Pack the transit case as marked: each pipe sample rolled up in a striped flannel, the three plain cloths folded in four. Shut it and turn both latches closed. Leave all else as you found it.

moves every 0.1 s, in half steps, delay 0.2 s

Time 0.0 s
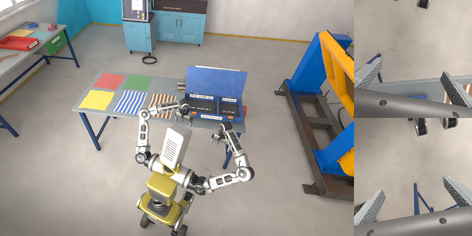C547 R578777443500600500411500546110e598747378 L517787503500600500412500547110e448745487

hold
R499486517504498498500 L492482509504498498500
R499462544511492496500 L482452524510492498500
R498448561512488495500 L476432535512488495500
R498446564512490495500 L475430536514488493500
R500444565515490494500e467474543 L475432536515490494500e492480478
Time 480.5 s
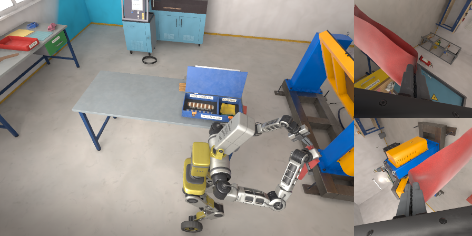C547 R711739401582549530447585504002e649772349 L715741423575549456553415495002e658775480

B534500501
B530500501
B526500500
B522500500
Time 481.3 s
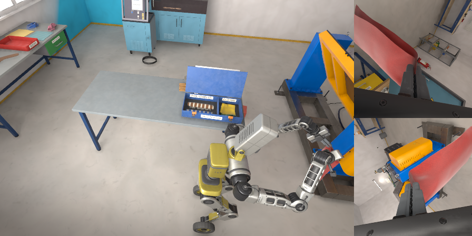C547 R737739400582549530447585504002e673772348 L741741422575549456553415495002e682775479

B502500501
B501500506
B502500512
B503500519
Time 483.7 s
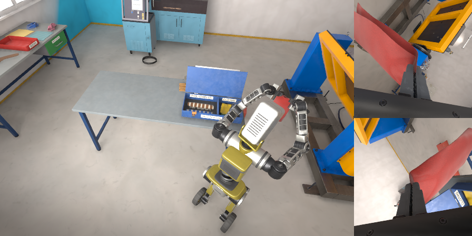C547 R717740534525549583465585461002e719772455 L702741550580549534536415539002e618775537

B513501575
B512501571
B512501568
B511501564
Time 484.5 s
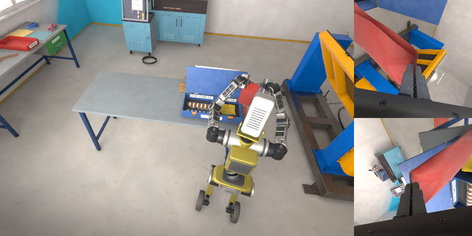C547 R668740577488549586485585449002e704772505 L648741585559549564516415550002e578775539

B506500536
R501500498 B505500530
L501498498 B504500524
B503500517
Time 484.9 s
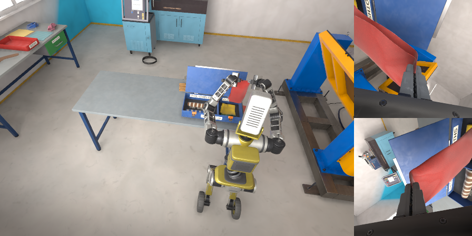C547 R651739585477549584491585448002e697772517 L630741591550549571509415552002e567775536

R503500500 L503500500 B502500510
hold
hold
hold
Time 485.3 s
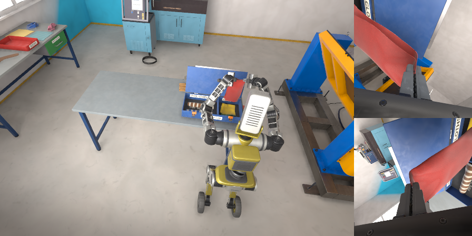C547 R645739588473549583493585448002e694772521 L623741593547549573507415552002e564775535

hold
hold
hold
hold
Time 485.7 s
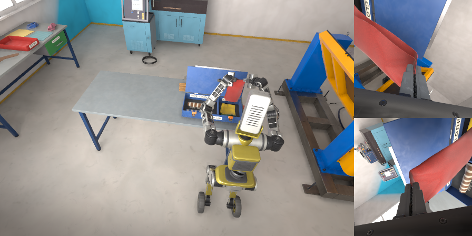C547 R645739588473549583493585448002e694772521 L624741592547549573507415552002e564775535

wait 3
R500502497 L500502497
R499514486497502500500 L499514486497500500500e487504500
R499526473493504499500e517508496 L498526475493500502500e473508498
R499532470493504499500e525504492 L498534472492500504500e480510499
R500532472493504499500e518508494 L499536473492500504500
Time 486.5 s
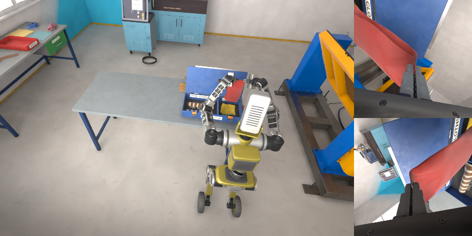C547 R645742586474550582493584446002e696774520 L624743590547550573507416554002e561776535

R501534477490502499500e511512496 L501536477492500501500
R500536482490502499500e515508494 L499534483492500501500e484516497
R499536489492504501500e519504493 L498536490493500502500e471504497
R500536494493504499500e512508495 L500536494493500502500
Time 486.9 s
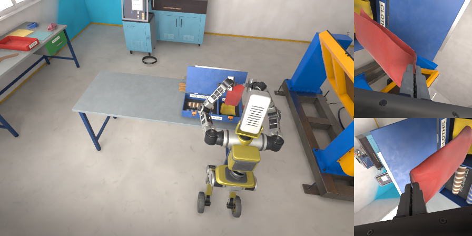C547 R645749580476555580492581442002e700776519 L623751585546555569509419558002e559780535

R500540497493502499500e505516497 L500540497492500504500
R501542498492502501500 L500542500492498504500
R500542500492502501500 L500540500493498502500
R502540501493502499500 L500540500493498502500
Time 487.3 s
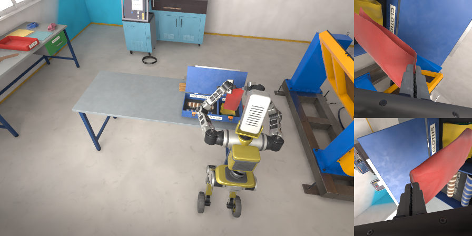C547 R645757579478560577490577437002e702779518 L623759584545560566510423563002e556783534

R500536506493500499500 L499538504493498502500
R502534510494500500500 L502536510
R503534518 L503532518496500502500
R503532524497500500500 L503532524496500502500
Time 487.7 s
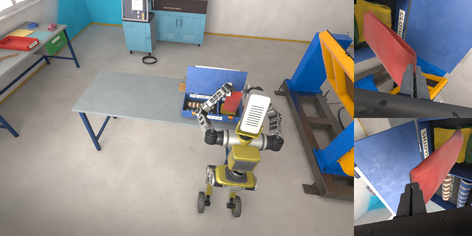C547 R645766579479564574490574433002e703783517 L623767584543564564510426567002e555788533

R505530525494500500500 L504530527496500502500
R505530525 L504528527497500500500
R505530525497500500500 L502528525497500500500
R505528525496500499500 L502530525496500502500
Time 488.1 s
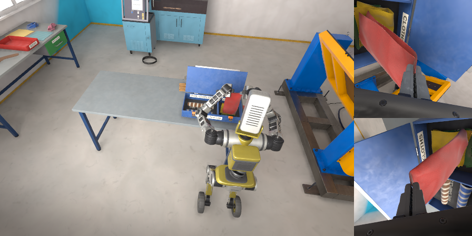C547 R646773584478566572489572431002e703786517 L624774590542566562511428569002e556790532

R504526527496502499500 L504528527496498502500
R505526528497502500500 L504526527497498500500
R505528528497500500500 L504526527497500500500
R505528528497500500500 L505526528496500502500
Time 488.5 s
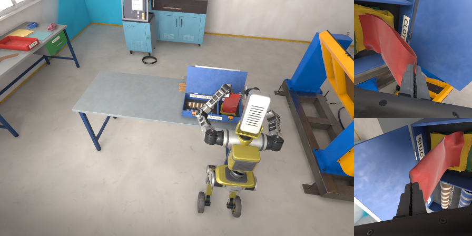C547 R647779590479568570489570429002e702788517 L625781595542568560511430571002e557791532

R505526528497502500500 L505526528
R505524528496502499500 L504526527499498502500
R504524527 L504526527497498500500
R505524528497500500500 L502526528496498502500
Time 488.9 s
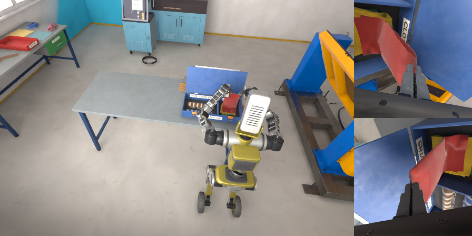C547 R648786597479570569488568427002e700789517 L626787602541570559512432572002e559792532

R505526528494500500500 L505526528496500502500
R505526528493502499500 L504526527493500502500
R505524528494502500500 L502524528493498502500
R506526526494500500500 L502524528493498502500
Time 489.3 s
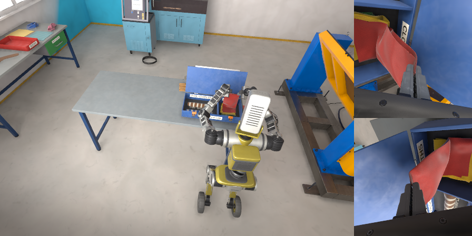C547 R649791603479572566488565425002e697789518 L627793608540572557512435575002e563790533

R506526526494500500500 L505526528
R505526528493502499500 L504526527496500502500
R505524528493502499500 L502526528493498502500
R505522525 L504524527493498502500
